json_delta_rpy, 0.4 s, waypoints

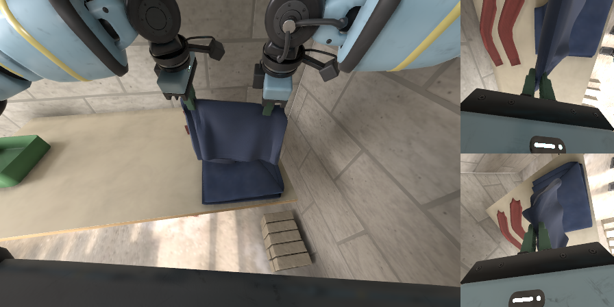R 541 -73 299, 33 -2 -94, -94 7 -34, 7. L 558 126 298, 34 -3 -94, -94 7 -34, 10. Base. Head 3 49. Camera 188 4 519, 66 3 -75, 5 -100 0

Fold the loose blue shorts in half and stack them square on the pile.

{"right": {"position": {"x": 4.7, "y": -0.1, "z": 0.1}, "rotation": {"roll": 0.0, "pitch": -0.5, "yaw": 0.5}, "grip": 0.05}, "left": {"position": {"x": 2.8, "y": -0.3, "z": 0.0}, "rotation": {"roll": 0.0, "pitch": -0.5, "yaw": 0.5}, "grip": 0.05}, "head": {"pan": -0.1, "tilt": 0.0}}
